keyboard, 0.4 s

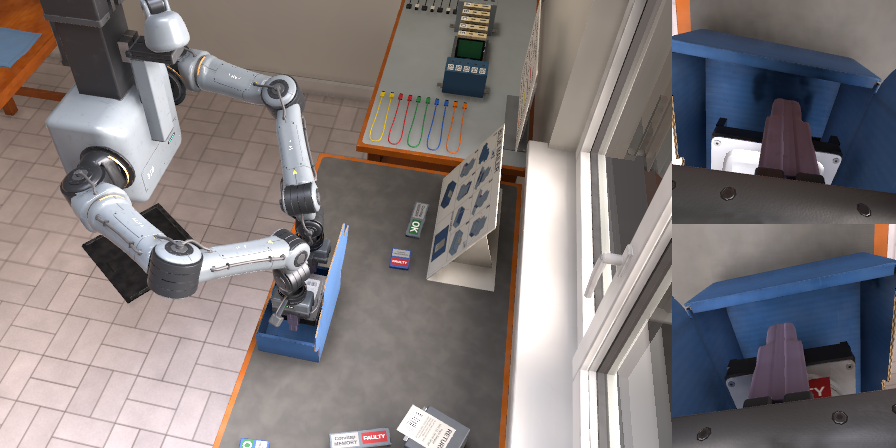R -105 1459 968, -1 100 -1, -97 -1 23, 0. L -64 1459 1139, 0 100 1, 97 0 -22, 0. Base. Camera 2310, 0 74 67, 100 0 0

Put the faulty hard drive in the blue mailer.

R> d2 f55 L> d1 f56 s1
